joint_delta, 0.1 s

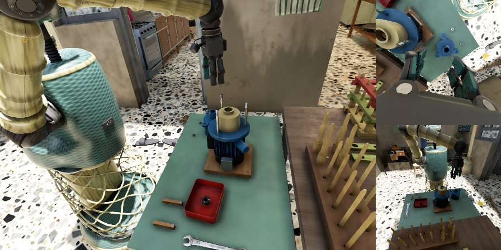R joints 138 4 63 92 -40 -73 28, 622 203 289, 0 -1 -100, -65 76 -1, 61. Torso joints 446. Camera 891 -493 597, -42 71 -57, 89 43 -13

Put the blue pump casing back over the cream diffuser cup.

R487473491523497546526501
